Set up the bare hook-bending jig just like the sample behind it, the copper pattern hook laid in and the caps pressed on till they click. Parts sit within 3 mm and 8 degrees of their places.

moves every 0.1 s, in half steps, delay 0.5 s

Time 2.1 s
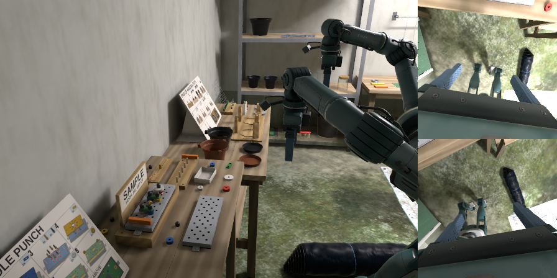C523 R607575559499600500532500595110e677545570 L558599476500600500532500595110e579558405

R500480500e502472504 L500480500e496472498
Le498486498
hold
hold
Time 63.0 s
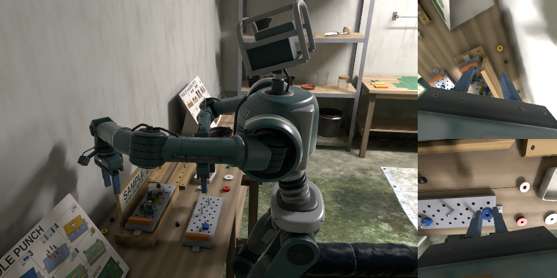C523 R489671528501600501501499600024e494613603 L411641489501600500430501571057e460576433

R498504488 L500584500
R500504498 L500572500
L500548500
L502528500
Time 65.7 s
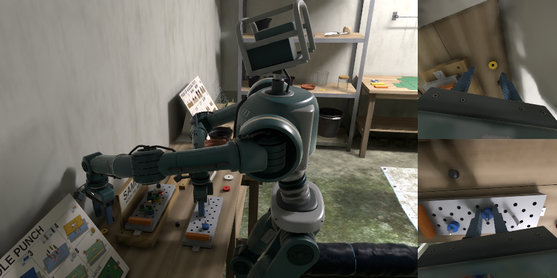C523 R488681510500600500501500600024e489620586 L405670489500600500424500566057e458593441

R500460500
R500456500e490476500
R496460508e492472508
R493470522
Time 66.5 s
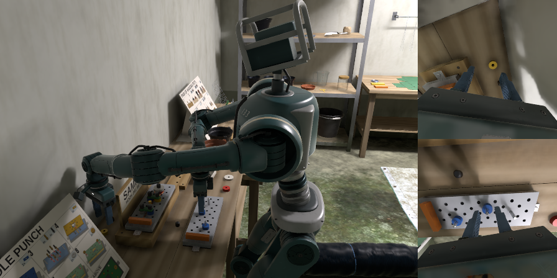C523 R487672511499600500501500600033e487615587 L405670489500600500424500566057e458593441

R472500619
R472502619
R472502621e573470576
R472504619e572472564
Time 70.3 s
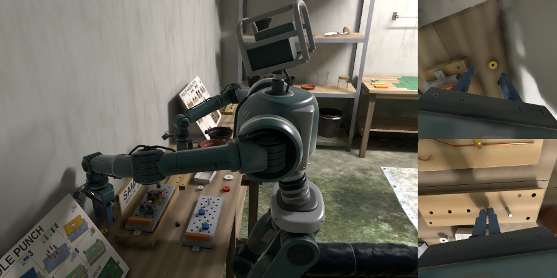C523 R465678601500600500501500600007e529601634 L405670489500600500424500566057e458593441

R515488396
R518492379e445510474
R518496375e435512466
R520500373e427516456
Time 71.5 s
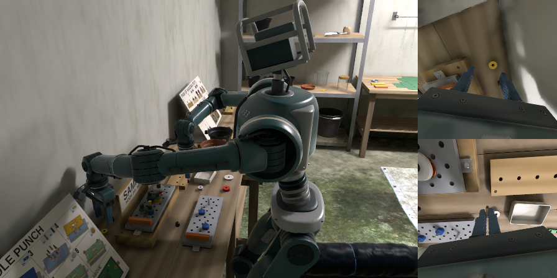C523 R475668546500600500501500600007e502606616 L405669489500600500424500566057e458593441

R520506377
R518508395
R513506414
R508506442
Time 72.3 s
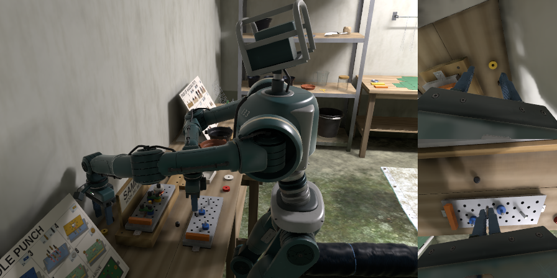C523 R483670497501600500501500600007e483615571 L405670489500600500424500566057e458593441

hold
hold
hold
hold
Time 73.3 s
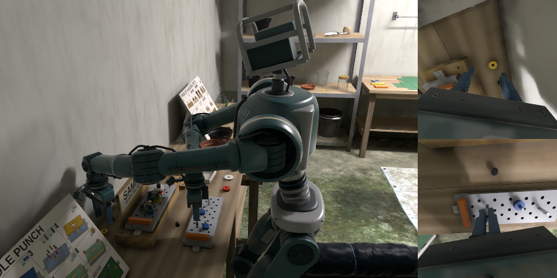C523 R484673491501600500501500600007e483616567 L405670489500600500424500566057e458593441

R500518500
hold
hold
R500504500500500500517
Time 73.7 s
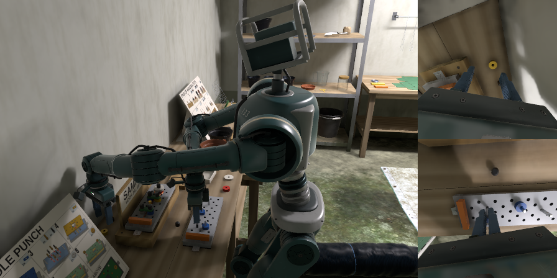C523 R484677491500600499501501600007e484618566 L405670489500600500424500566057e458593441

hold
hold
hold
hold
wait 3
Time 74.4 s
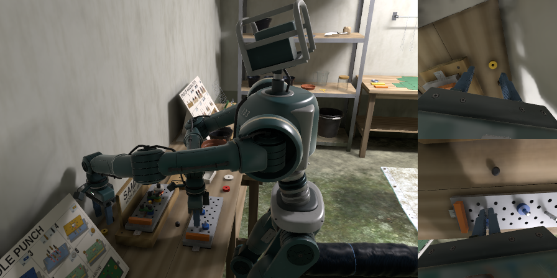C523 R484678491500600499501501600007e484619566 L405670489500600500424500566057e458593441

R500484500
R498460500
R498450510
R497458524
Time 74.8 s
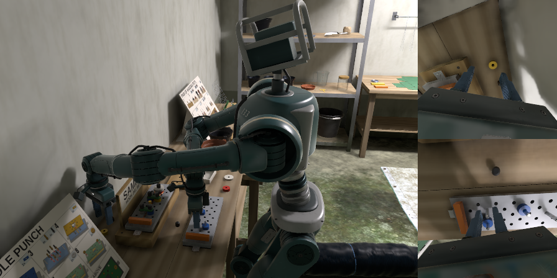C523 R484678491500600499501501600024e484619566 L405670489500600500424500566057e458593441

R492474554
R489484588e507478584
R486490612
R484494622
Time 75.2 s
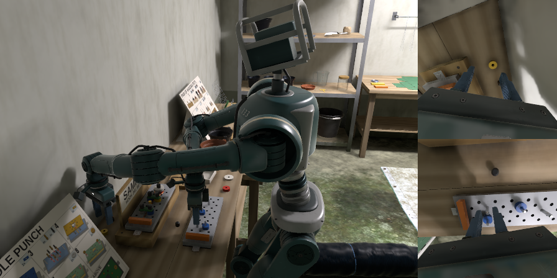C523 R484671492500600499501501600024e483616567 L405670489500600500424500566057e458593441

R484498624
R484500626502500498500
R486502624
R486504624
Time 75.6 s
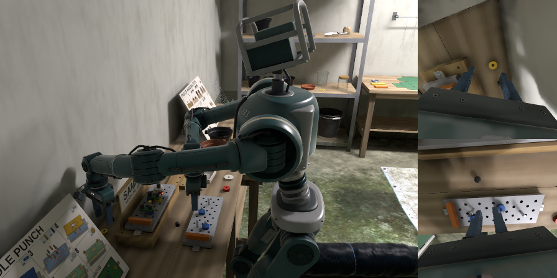C523 R482667508499600499501501600024e485612584 L405670489500600500424500566057e458593441

R486506624e575474589
R486506624e577470579
R484506626
R484506626
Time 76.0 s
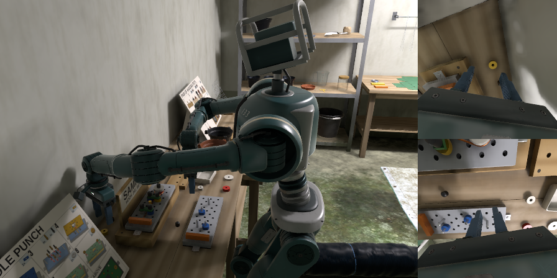C523 R478667535500600500501500600024e496609608 L405670489500600500424500566057e458593441

R484506624
R486506624
R486506624
R484506626
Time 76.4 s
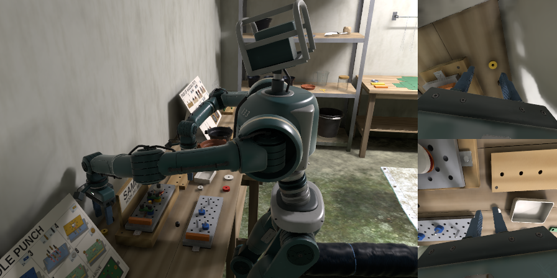C523 R474668562500600500501500600024e513603626 L405670489500600500424500566057e458593441

R486506614
R489504596
R492504570e518488507
R495504544
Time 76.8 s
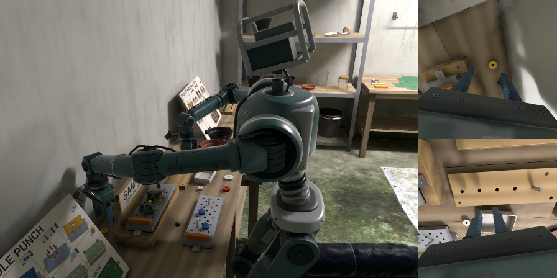C523 R470670591500600500501500600024e529600634 L405670489500600500424500566057e458593441

R497502524
hold
hold
hold
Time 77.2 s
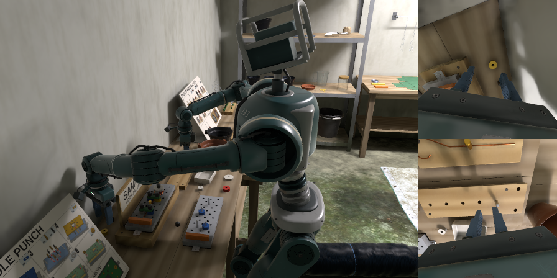C523 R467671609500600500501500600024e536598637 L405670489500600500424500566057e458593441

hold
hold
R500520500
R498538500
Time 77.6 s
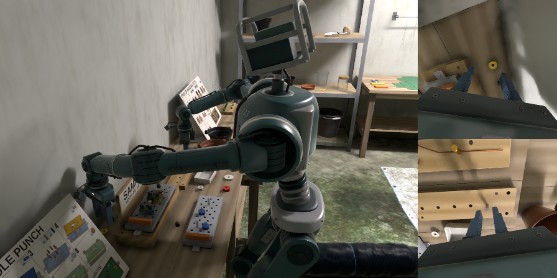C523 R467671612500600500501500600024e536598637 L405670489500600500424500566057e458593441

R500536500
R500524498498500500500
hold
R500504500
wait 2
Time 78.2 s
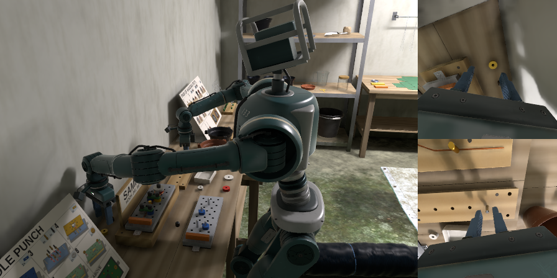C523 R467676612500600500501500600024e535600637 L405670489500600500424500566057e458593441

R500500500500500500476
hold
hold
hold
hold
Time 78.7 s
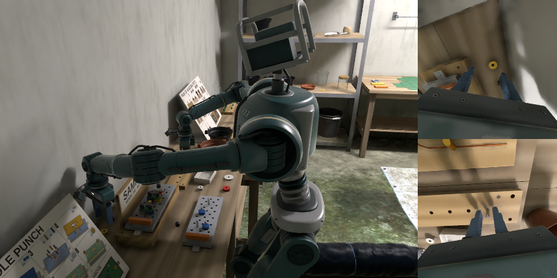C523 R467678612500600499501501600024e535600636 L405670489500600500424500566057e458593441

hold
R500496500
R500474500
R500452498
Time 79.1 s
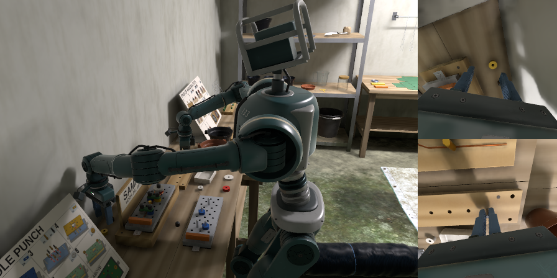C523 R467678612500600499501501600007e535600636 L405670489500600500424500566057e458593441

R503452484
R507462464
R516472433
R523476405
R530480387e466500489
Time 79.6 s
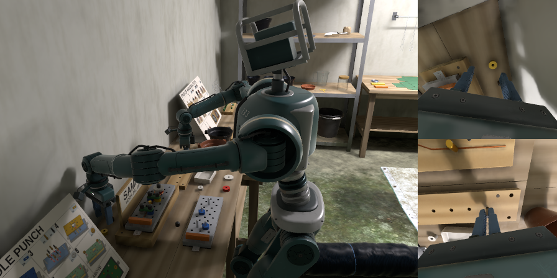C523 R467671611500600500501500600007e536599637 L405670489500600500424500566057e458593441

R530484381e458504487
R530488381e449510480
R530490379e437514472
R530492381e427512464
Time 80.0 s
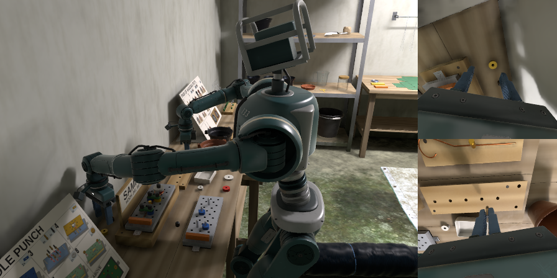C523 R470666598500600500501500600007e534598637 L405670489500600500424500566057e458593441

R530492381
R530492383
R530494381
R530496381
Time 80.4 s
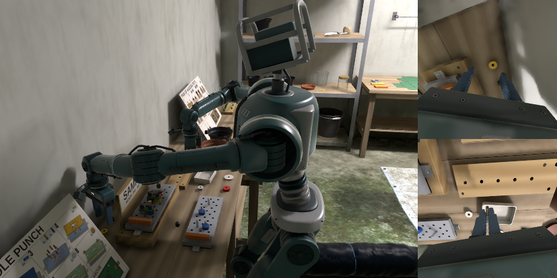C523 R477663573500600500501500600007e523599632 L405669489500600500424500566057e458593441

R530498381
R530502381e423518395
R530506383
R525512401
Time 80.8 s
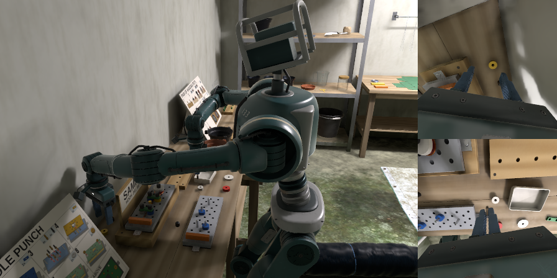C523 R484662548500600500501500600007e506604620 L405670489500600500424500566057e458593441

R523520421
R516532446
R509542466
R502538486
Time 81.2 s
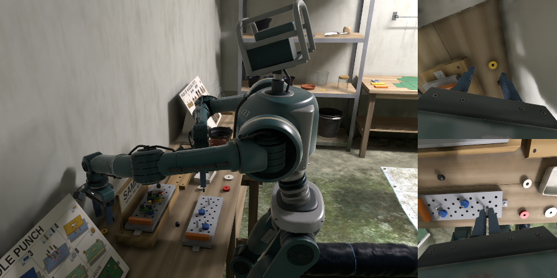C523 R491662522500600500501500600007e489608598 L405670489500600500424500566057e458593441

R502528496
R500514500
hold
R500500502
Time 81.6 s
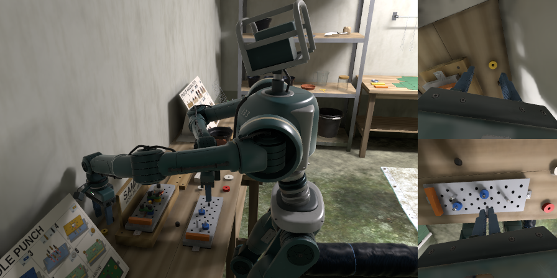C523 R495670509501600499501501600007e486614585 L405670489500600500424500566057e458593441

hold
hold
R500500500
hold
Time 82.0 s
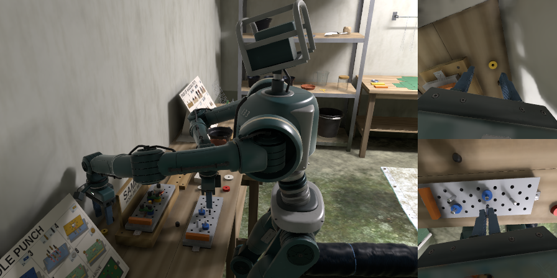C523 R495672509500600499501501600007e486616584 L405670489500600500424500566057e458593441

hold
R500504500502500500500
R500508498
R500512498
R500516500
R500522502
R500526500
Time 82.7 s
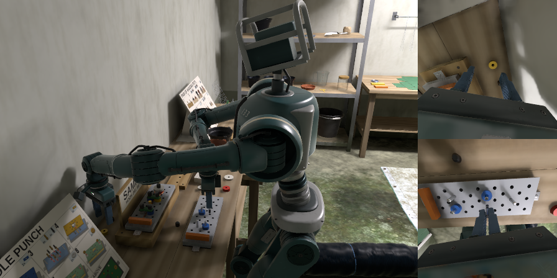C523 R495673509500600500501500600007e486616584 L405670489500600500424500566057e458593441

R500518500
hold
hold
R500500500
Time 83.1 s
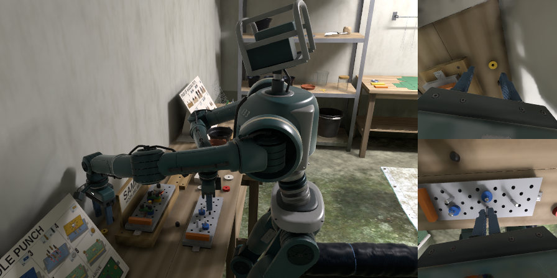C523 R495677509500600500501500600007e487618584 L405670489500600500424500566057e458593441

hold
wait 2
R500500500500500500540
R500500500500500500540
R500500500500500500540
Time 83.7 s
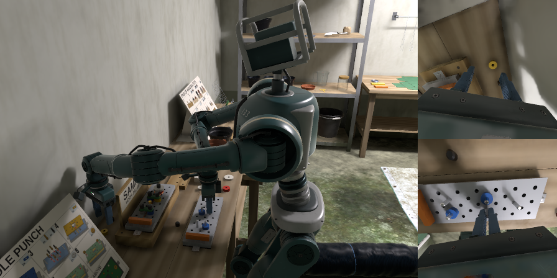C523 R495678509500600500501500600007e487619584 L405670489500600500424500566057e458593441

hold
hold
hold
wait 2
R500498500
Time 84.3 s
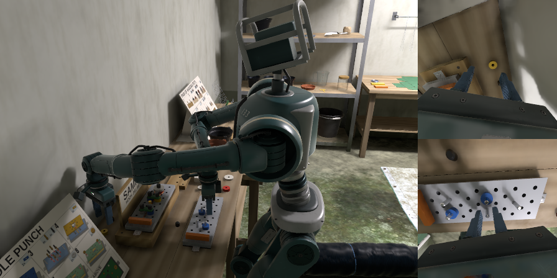C523 R495678509500600500501500600033e487619584 L405670489500600500424500566057e458593441

R500480500
R500458500
R502456508
R507470522500500498500
R516488547500500494500
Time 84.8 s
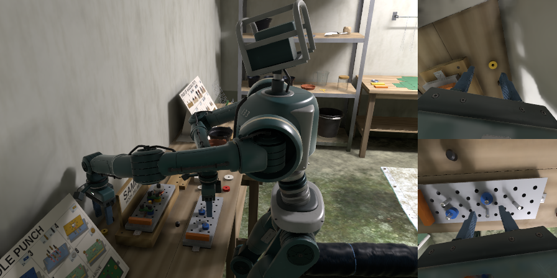C523 R495678509500600500501500600050e487619584 L405670489500600500424500566057e458593441

R526498571500500490500
R531506585500500490500
R535512589500500488500
R535516589500500488500e557488588
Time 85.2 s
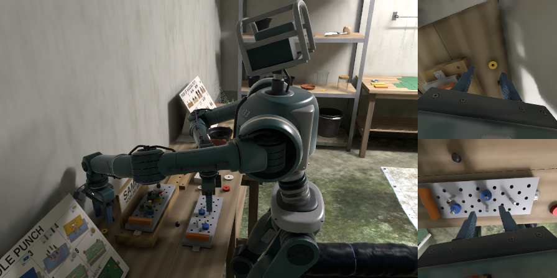C523 R496671510500600500501500600050e487615586 L405670489500600500424500566057e458593441

R535518589500500488500e565486586
R533520589500500488500e573486582
R533522589500500488500e579484577
R529520579500500490500e574482563
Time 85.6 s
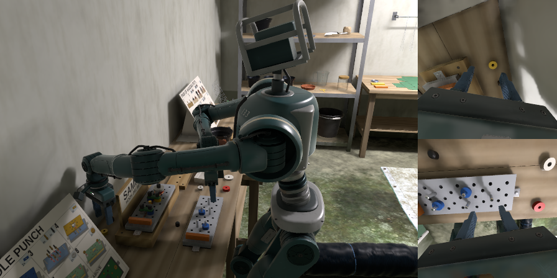C523 R501670526506600500501500600050e495615603 L405670489500600500424500566057e458593441

R524520565500500492500e562484546
R517520545
R511518528500500496500
R506510514
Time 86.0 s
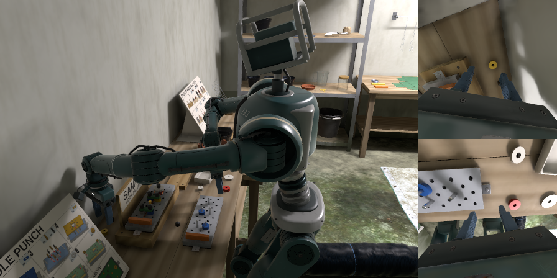C523 R508675545515599500501500600050e511611621 L405670489500600500424500566057e458593441

hold
R500500500
hold
hold
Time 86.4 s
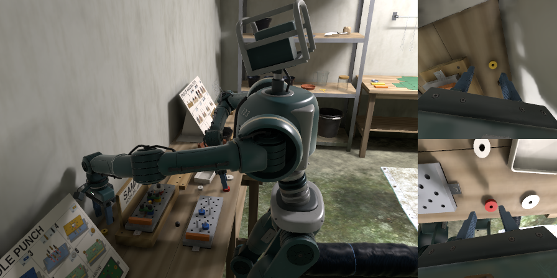C523 R512679558521598499501500600050e521609629 L405670489500600500424500566057e458593441

R498516500
R498530500
R500530500502500500500
R500520500
hold
R500502500
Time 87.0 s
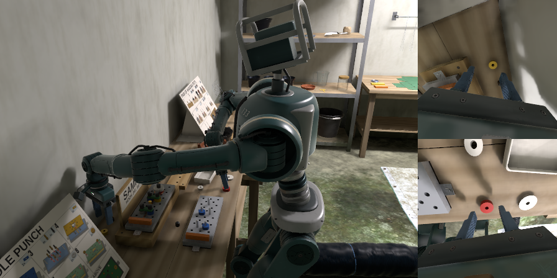C523 R513680558521598500501500600050e521610629 L405670489500600500424500566057e458593441

hold
hold
R500500500500500500460
R500500500500500500460
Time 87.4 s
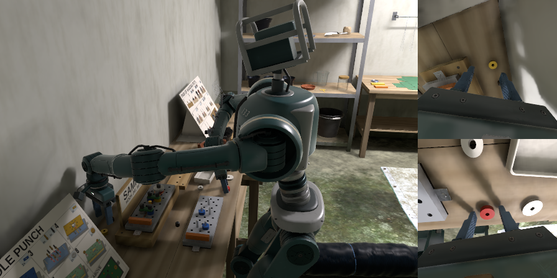C523 R512686558521598500501499600050e521612628 L405670489500600500424500566057e458593441

R500500500500500500460
R500500500500500500462
hold
hold
R500488500
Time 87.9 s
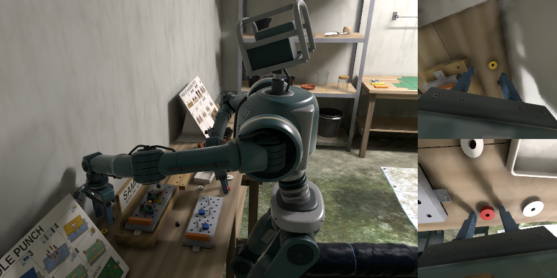C523 R512686558521598500501499600042e521612628 L405670489500600500424500566057e458593441

R500468500
R494454492
R489452480
R475456457
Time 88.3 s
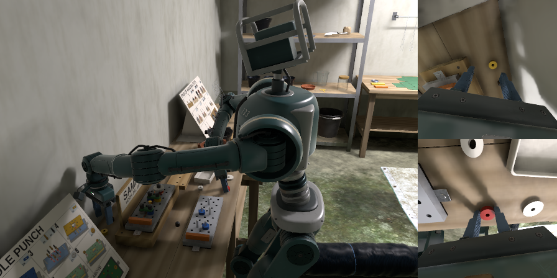C523 R512686558521598500501499600031e521612628 L405670489500600500424500566057e458593441

R458462429e416498445
R449470408
R443480400
R449490406
